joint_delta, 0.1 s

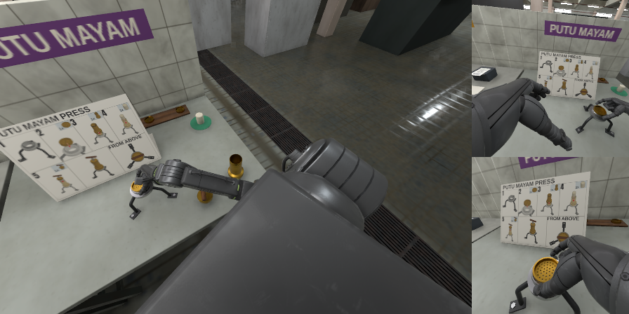R joints 11 12 -33 111 4 -59 76, 515 4 113, 24 68 -69, 94 -34 0, 41, tips 13 3 105, 12 77 105, 5 36 57, -9 35 48, -19 35 44. L joints 22 101 -34 126 109 -20 38, 442 272 281, 6 -71 -71, -100 -9 1, 81, tips 13 10 103, 18 -89 104, 3 -90 105, -11 -90 102, -24 -88 86. Torso joints 790. Base. Camera 101 -51 629, 38 -42 -82, -74 -68 0

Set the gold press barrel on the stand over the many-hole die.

R499503502504503498499500t500500500i501500500m500500505r500499506l501498504 B500500500
